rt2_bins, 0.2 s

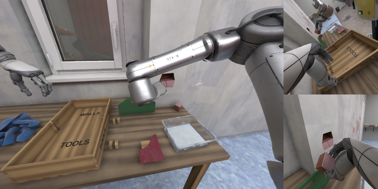R 610 -142 1003, 73 2 -69, 30 -91 29, 44, tips 14 20 134, 25 79 135, 7 80 135, -11 47 60. L 606 405 1044, 0 0 -100, 3 100 0, 56, tips 13 -15 134, 25 -87 136, 7 -87 135, -11 -43 71. Base. Camera 146 -12 1235, 88 -14 -45, -15 -99 0

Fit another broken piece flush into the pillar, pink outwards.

0 129 121 131 150 119 111 183 128 128 128 128 128 128 128 128 128 128 128 128 128 128 128 128 128 128 118 128 128 128 128 128 128 128 128 128 128 128 128 128 128 128
